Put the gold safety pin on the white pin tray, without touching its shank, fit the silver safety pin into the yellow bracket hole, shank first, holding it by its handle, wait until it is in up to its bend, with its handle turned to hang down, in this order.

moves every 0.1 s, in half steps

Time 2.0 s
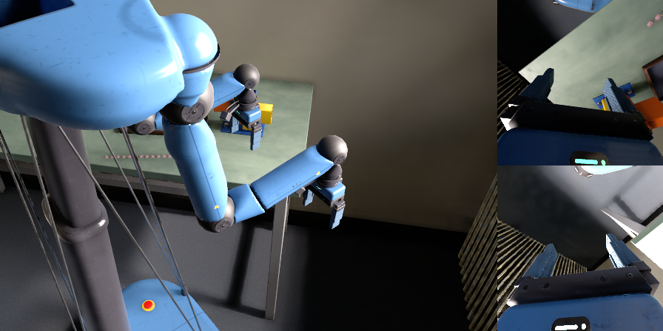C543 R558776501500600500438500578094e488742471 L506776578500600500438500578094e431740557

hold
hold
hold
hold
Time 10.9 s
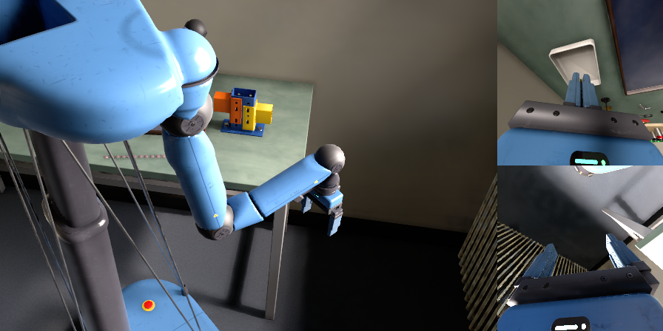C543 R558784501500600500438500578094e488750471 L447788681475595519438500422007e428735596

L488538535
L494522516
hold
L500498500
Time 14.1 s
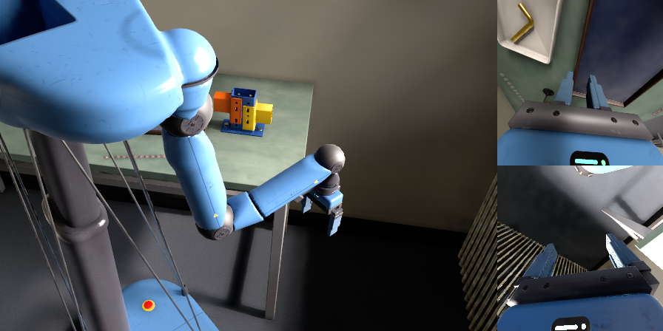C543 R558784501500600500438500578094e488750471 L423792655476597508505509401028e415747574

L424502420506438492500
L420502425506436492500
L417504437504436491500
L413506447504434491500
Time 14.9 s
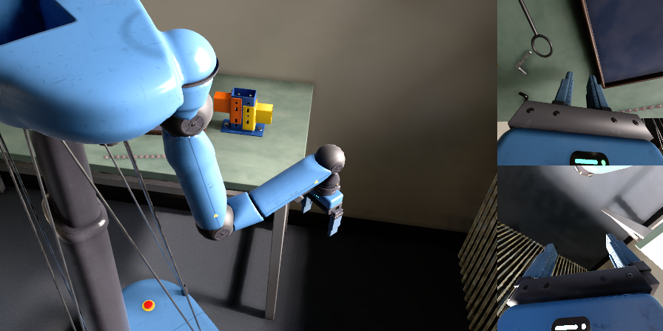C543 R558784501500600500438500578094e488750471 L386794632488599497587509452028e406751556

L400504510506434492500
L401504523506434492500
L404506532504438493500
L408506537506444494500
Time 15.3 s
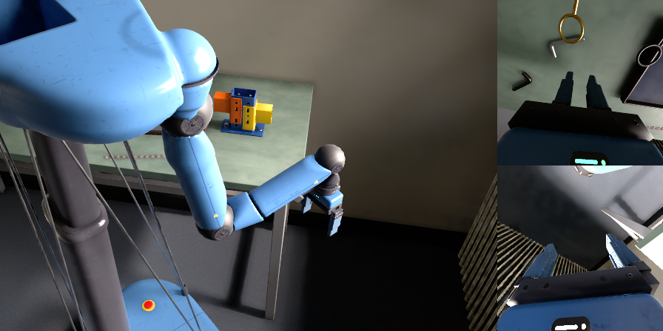C543 R558784501500600500438500578094e488750471 L364795635497600497600503500028e400749565

L427502533505456496500
L451500523502470497500
L472500513503484499500
L488500507502492501500
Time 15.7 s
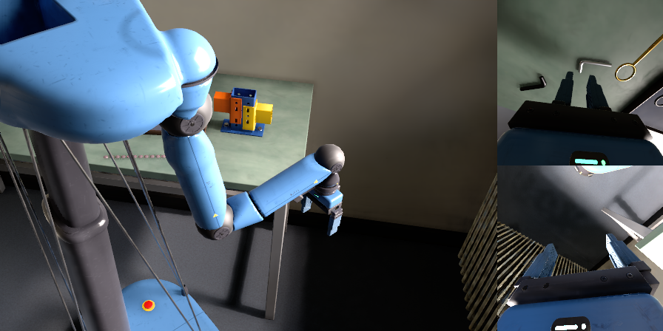C543 R558784501500600500438500578094e488750471 L352796641500600500597500525028e393747573

L496498502
hold
hold
hold
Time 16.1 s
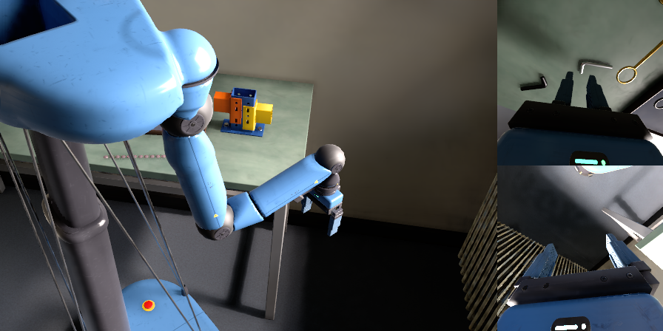C543 R558784501500600500438500578094e488750471 L352796641500600500597500526028e393747573

L501520498500498500500
L503540499500496500500
L503542499500496500500
L500532500
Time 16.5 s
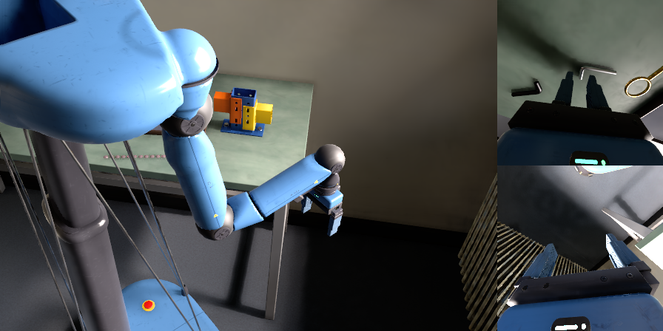C543 R558784501500600500438500578094e488750471 L352803641500600499596500528028e393747573

L500522500
L500514500
hold
hold
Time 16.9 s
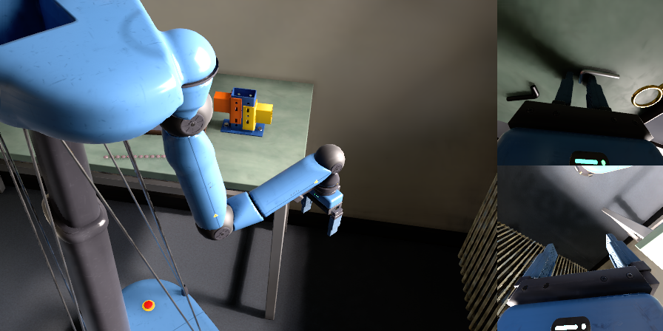C543 R558784501500600500438500578094e488750471 L352806641500600500596500528028e393747572

L501498498500500500472
hold
L500500500
hold
hold
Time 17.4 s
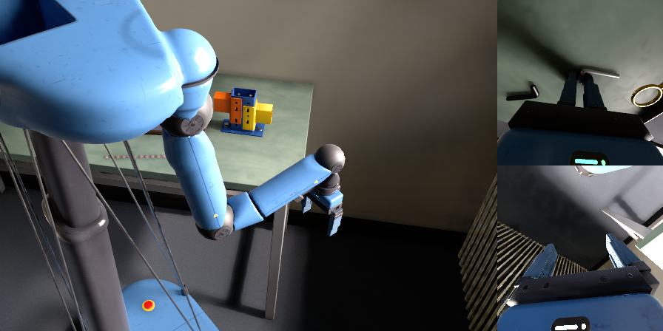C543 R558784501500600500438500578094e488750471 L352806641500600500596500528011e393747572

hold
hold
hold
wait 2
L503472499
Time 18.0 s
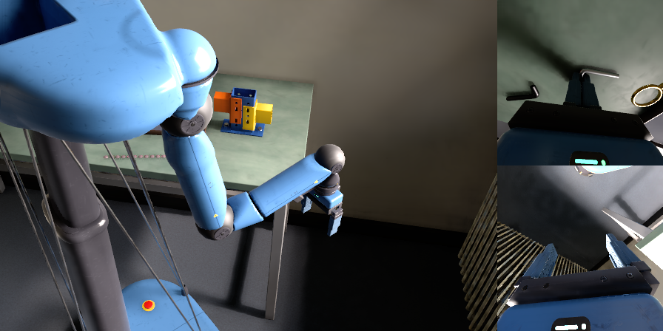C543 R558784501500600500438500578094e488750471 L352805641500600499596500528007e393747572

L509448497501504498500
L531452490501528498500
L555470482500554500500
L571484480500568500500
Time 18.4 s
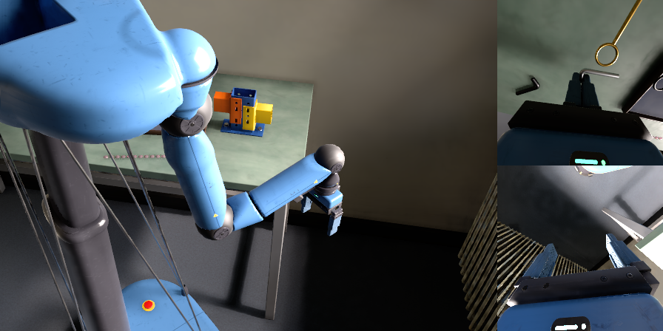C543 R558784501500600500438500578094e488750471 L361796638500600500600500501007e397749569

L577494479498572499500
L577496479498572499500
L576496476500572500500
L575496478500572500500
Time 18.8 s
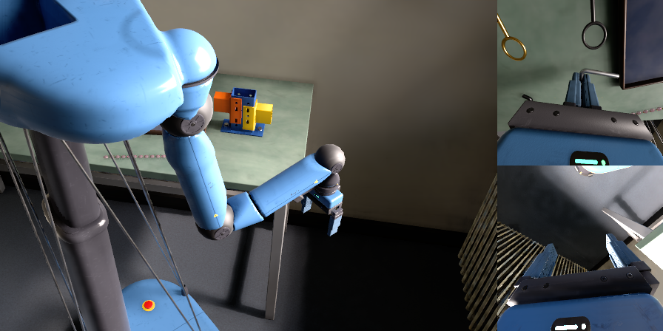C543 R558784501500600500438500578094e488750471 L378795633499600500585501448007e403750560

L575494478499572497500
L576494476499572497500
L578496477498572499500
L577496479500572500500
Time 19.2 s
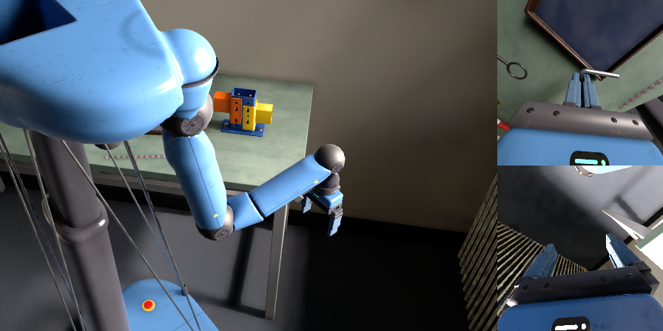C543 R558784501500600500438500578094e488750471 L395794629499600500545500410007e407751552

L577494479501572498500
L577494479499572497500
L575496478498570499500
L575496478498570499500
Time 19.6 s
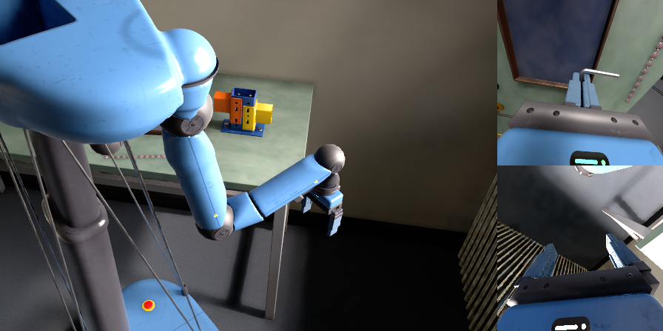C543 R558784501500600500438500578094e488750471 L412793624499600500491500400007e407751546

L577494479498572499500
L577494479499572497500
L578496477499572497500
L578496477500572500500
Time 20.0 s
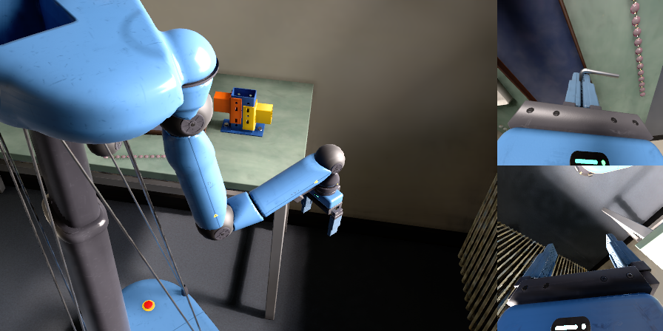C543 R558784501500600500438500578094e488750471 L429792619499600500440499420007e406751545

L577494479500572500500
L577494479499572497500
L577496479498570499500
L577496479498572499500
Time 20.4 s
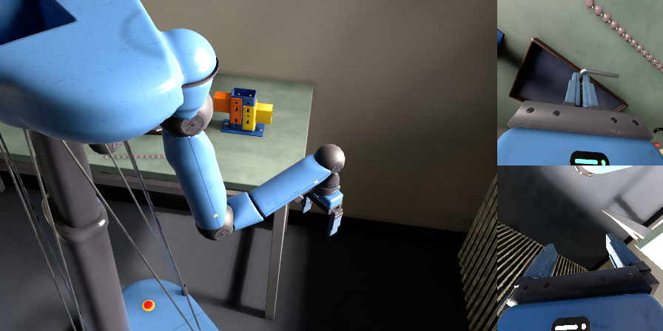C543 R558784501500600500438500578094e488750471 L446791614499600500407499464007e406751547

L577494479498572499500
L577494479498572499500
L578494480498572499500
L577494479499572497500
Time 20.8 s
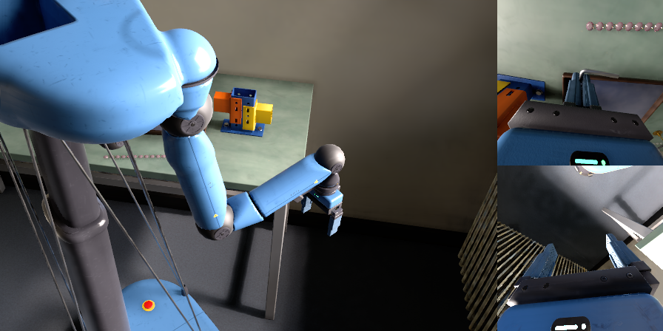C543 R558784501500600500438500578094e488750471 L463790610499600500402499519007e410751553

L577494479501570498500
L577494479500570500500
L577494479498572499500
L577494479498572499500
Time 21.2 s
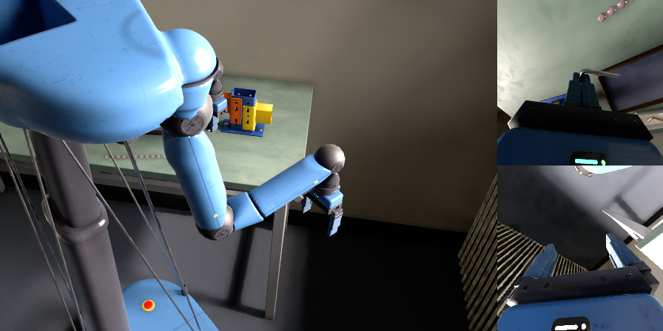C543 R558784501500600500438500578094e488750471 L480789605500600500427500568007e417750558

L575494478500572500500
L575494478500572500500
L575494478498570499500
L576494476498570499500
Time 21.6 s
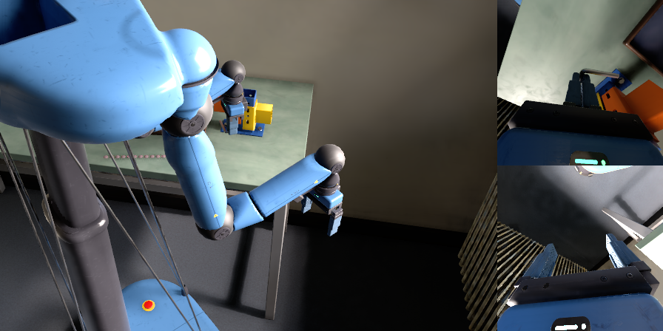C543 R558784501500600500438500578094e488750471 L497788600499600500473500596007e428748562

L574494480501570498500
L561496488501560498500
L544496496500546500500
L528496509498526499500
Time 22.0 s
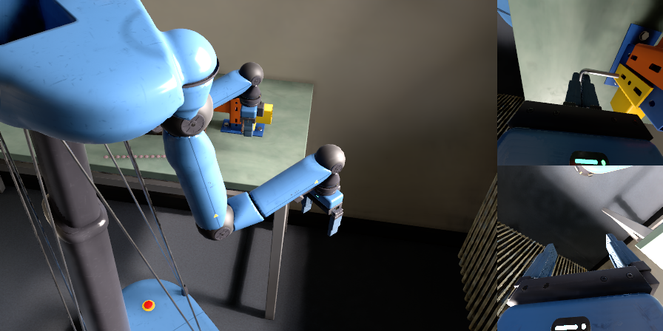C543 R558784501500600500438500578094e488750471 L509787598499600500514500599007e438745564

L514498522
L507500519
L503498509
L499498504
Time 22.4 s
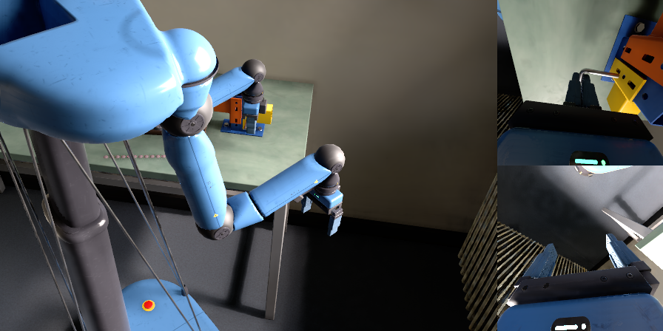C543 R558784501500600500438500578094e488750471 L511787601500600500515500599007e440743566

hold
L499500502
L501500503
hold
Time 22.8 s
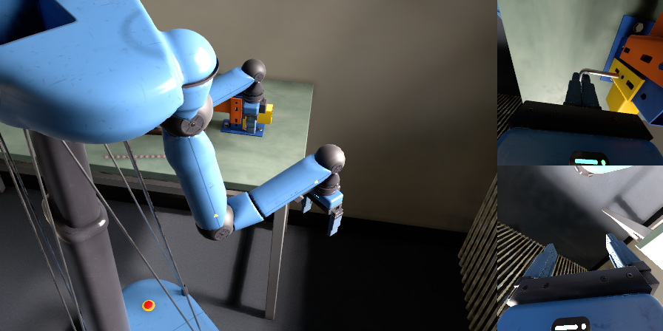C543 R558784501500600500438500578094e488750471 L511787602500600500515500599007e441743566

hold
hold
L499498502
L498498506
L500498507
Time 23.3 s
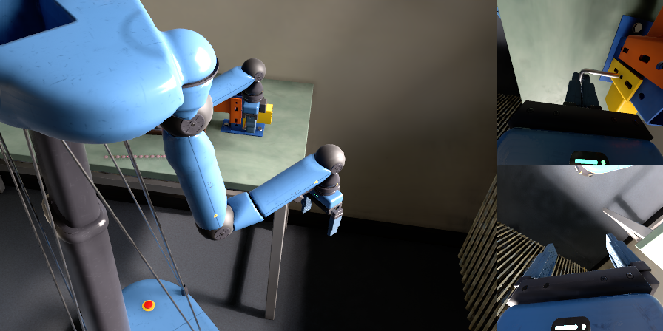C543 R558784501500600500438500578094e488750471 L511787603500600500515500599007e441743567

L500500507
L500500507
L501498506
L501498506
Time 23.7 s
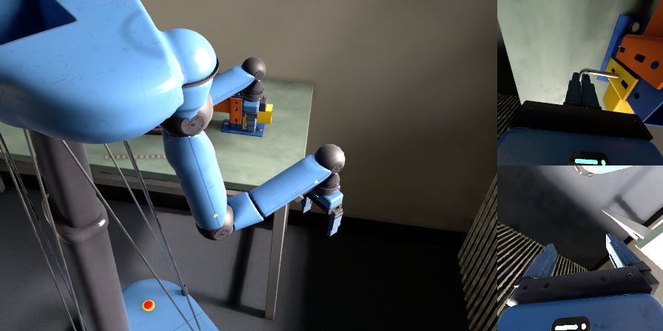C543 R558784501500600500438500578094e488750471 L511787604500600500515500599007e441743567

L500500507502500501500
hold
hold
hold
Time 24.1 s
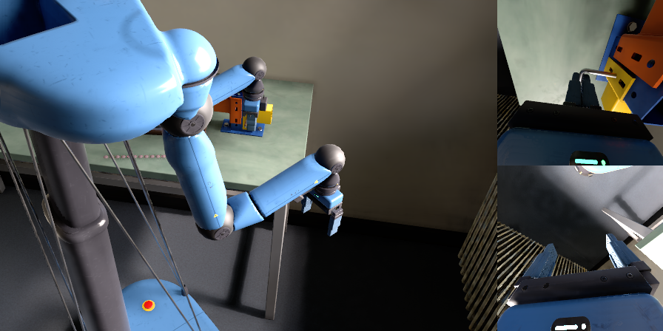C543 R558784501500600500438500578094e488750471 L511787605500600500515500599007e442742568

L502498511
L503498524
L504500529
L504500529
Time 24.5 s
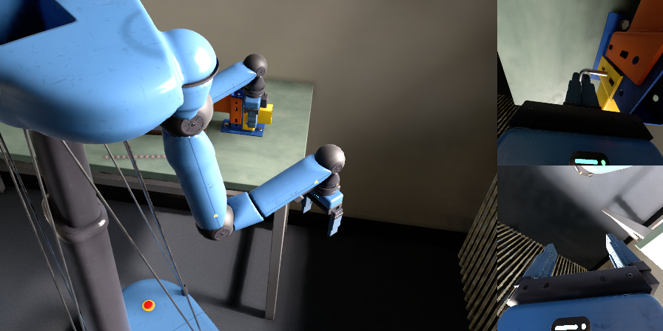C543 R558784501500600500438500578094e488750471 L512787610500600500515500599007e443741570

L503498528
L502498526500500500510
L502500516500500500508
hold
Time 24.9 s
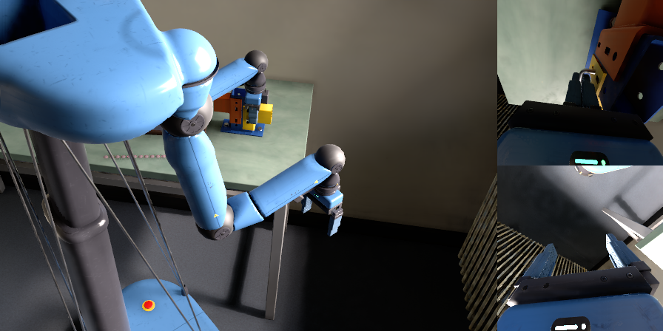C543 R558784501500600500438500578094e488750471 L513787614500600500515500599007e445739573

hold
hold
hold
hold
hold
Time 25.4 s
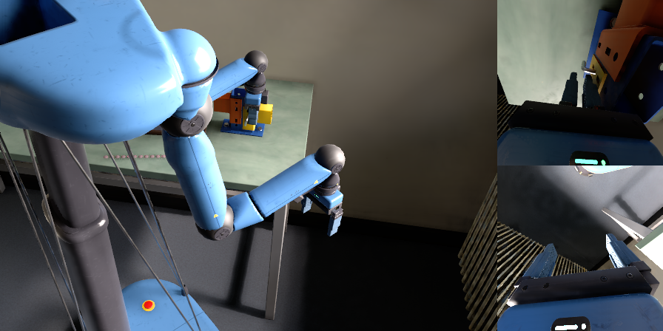C543 R558784501500600500438500578094e488750471 L512787614500600500515500599014e445740573

L501486498502494497500
L501472496504486493500
L499474490508472488500
L501484488512458482500
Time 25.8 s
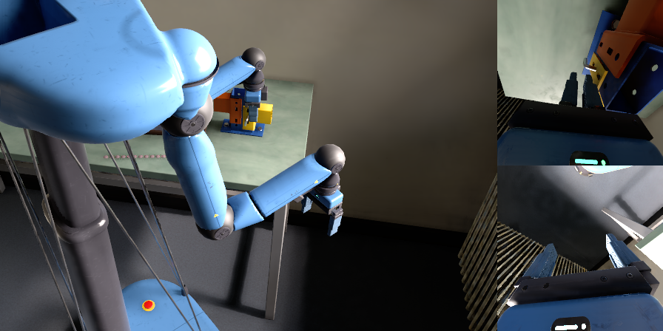C543 R558784501500600500438500578094e488750471 L513783613505600504503496600015e443741571

L500490486516450480500
L501490484516450480500
L500494486514450478500
L498496489514450478521
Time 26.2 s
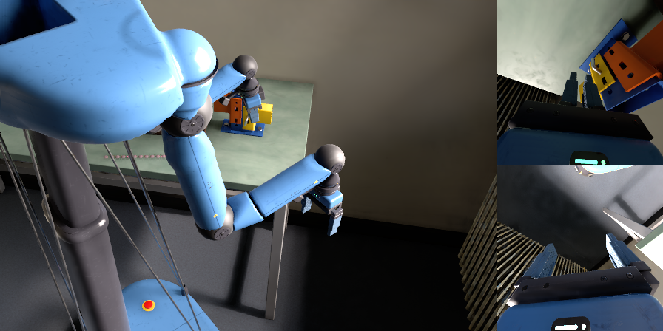C543 R558784501500600500438500578094e488750471 L513781610516597520464487592015e435746564

L494500491516450480500
L494506491516450480500
L491512492514450478500
L488518492514450478500
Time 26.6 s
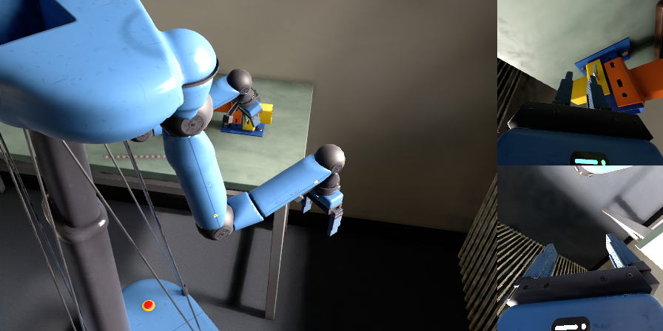C543 R558784501500600500438500578094e488750471 L511782608520590538430486570035e427748558

L484524494514450478500
L483528496516450480500
L485528497516450480500
L486528496513452480500
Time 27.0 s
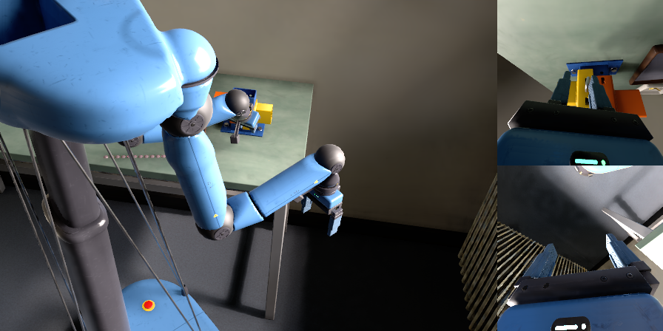C543 R558784501500600500438500578094e488750471 L508788607515582556407492537036e422750554

L486522496511462483500
L489516498509472487500
L494508498504484493500
hold
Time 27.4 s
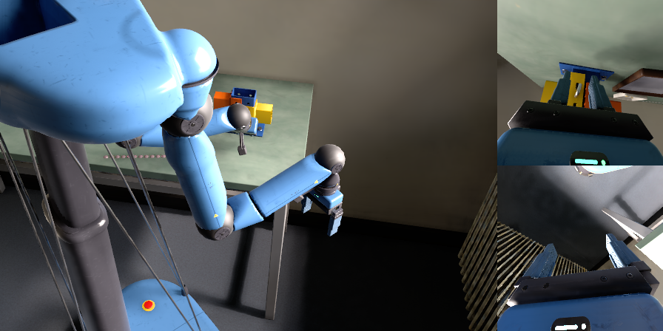C543 R558784501500600500438500578094e488750471 L506792606510577564401500515036e422750553

hold
hold
L501504513
L503506524
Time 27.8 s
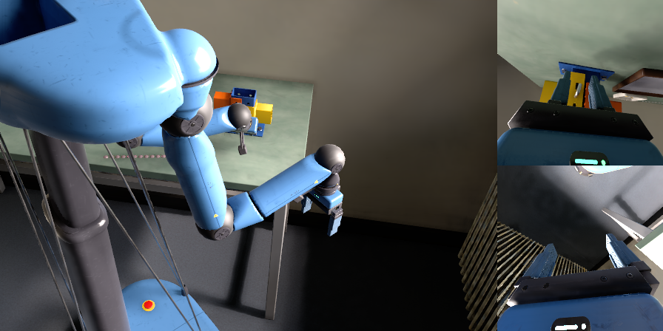C543 R558784501500600500438500578094e488750471 L506792608509577563401500515036e422750553

L503504524
L504500519
L502500516
L501500513
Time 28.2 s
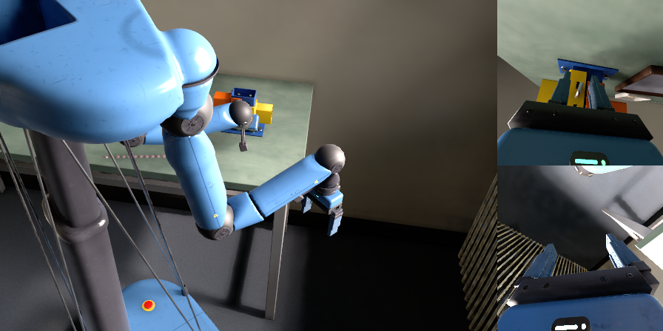C543 R558784501500600500438500578094e488750471 L507793612509577563401500515036e424749554

L500500507
hold
hold
L500500500500500500464
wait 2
L500498500
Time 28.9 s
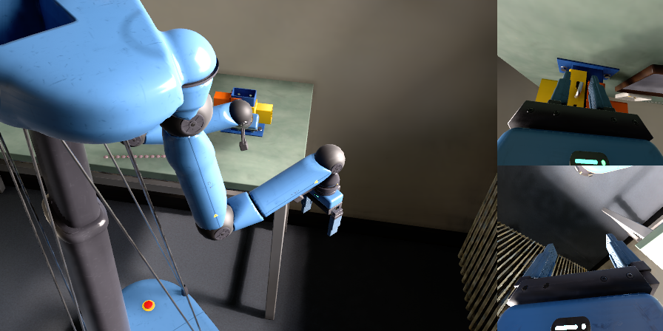C543 R558784501500600500438500578094e488750471 L507793613509577563401500515036e424749554

hold
hold
hold
hold
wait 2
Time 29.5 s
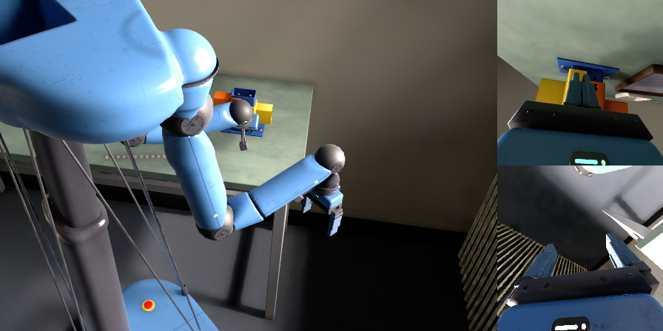C543 R558784501500600500438500578094e488750471 L507793613509577563401500515006e424749554

L500498500493500500500
L500496500486498503500
L499496504
L502498508
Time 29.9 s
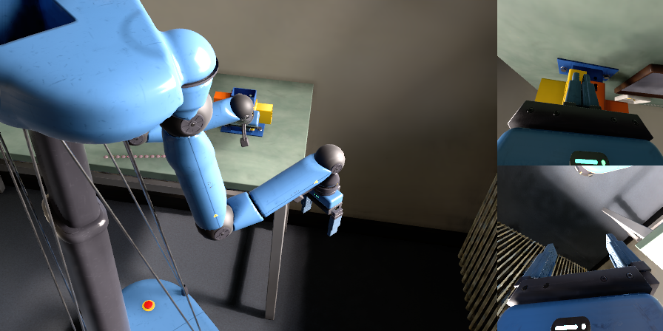C543 R558784501500600500438500578094e488750471 L507792613508581558401500514006e426749555

L502500508
L502500508
L501500510
L501498510
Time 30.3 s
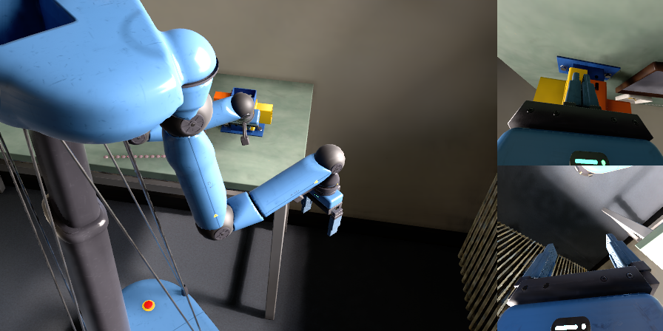C543 R558784501500600500438500578094e488750471 L507792615508581559401499514006e427749556

L501498510
L501500510
L501500506
L501500506500500500500
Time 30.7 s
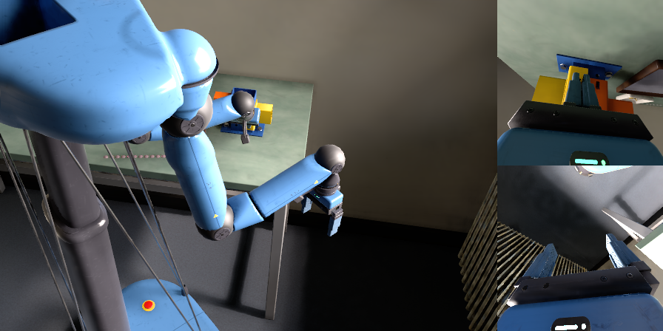C543 R558784501500600500438500578094e488750471 L507792616508581558401499514006e427749556

hold
hold
hold
L502500508
hold
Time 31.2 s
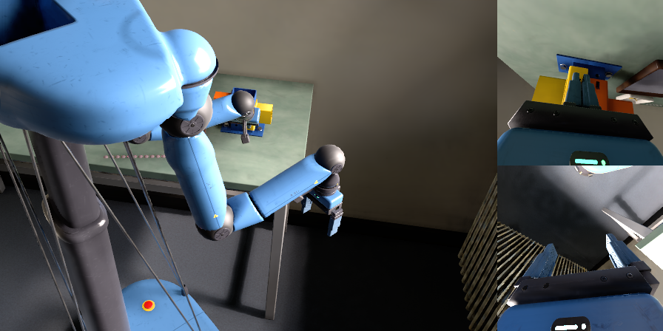C543 R558784501500600500438500578094e488750471 L507792616508581558401499514006e427749557

hold
hold
L501500506501500498523
L500500500
L496496481
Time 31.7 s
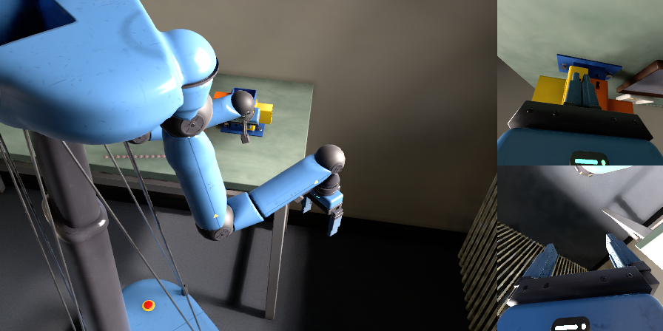C543 R558784501500600500438500578094e488750471 L507792616508581558401500514006e427749556

L493490457502500501540
L490478436502500501537
L488468427500500500500
L488470439
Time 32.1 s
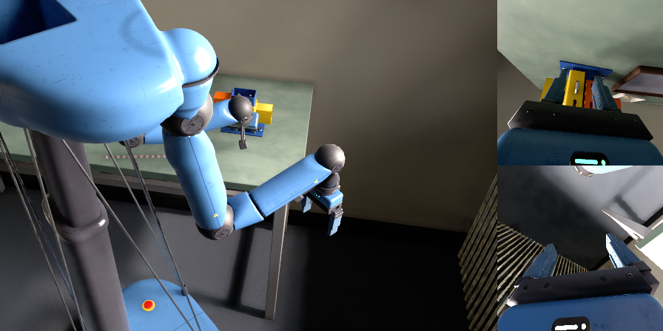C543 R558784501500600500438500578094e488750471 L505788604508581558401500514050e423750553

L492476458
L497488479
L499498494
hold
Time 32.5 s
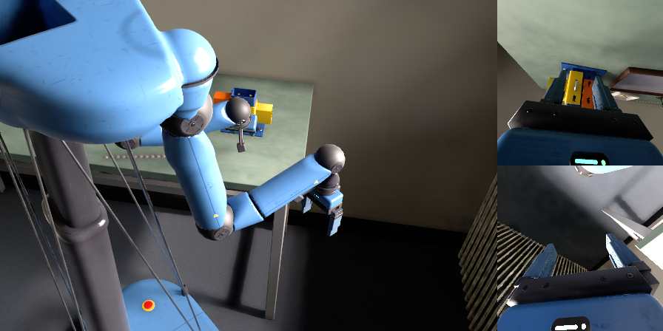C543 R558784501500600500438500578094e488750471 L505785598508581558401500514050e422750552

hold
hold
hold
hold
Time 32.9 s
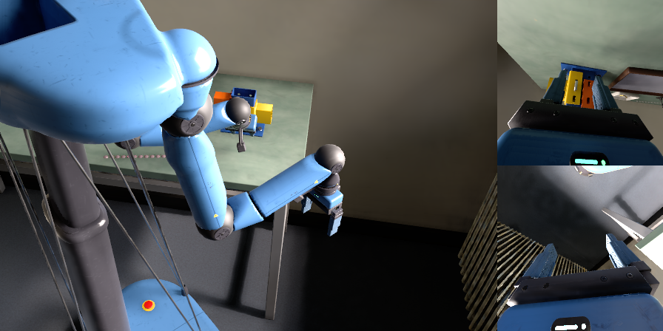C543 R558784501500600500438500578094e488750471 L504785598508581558401499514050e422750552

hold
hold
hold
hold
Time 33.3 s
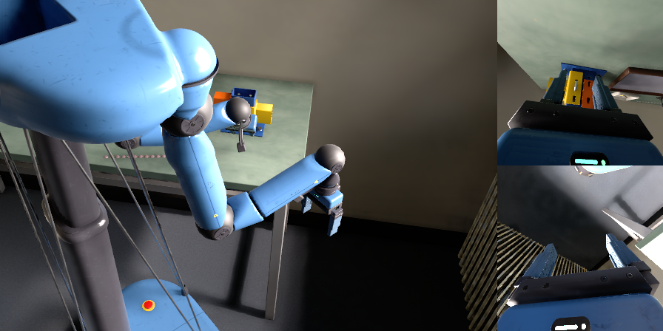C543 R558784501500600500438500578094e488750471 L504785598508581558401499514050e422750552

hold
hold
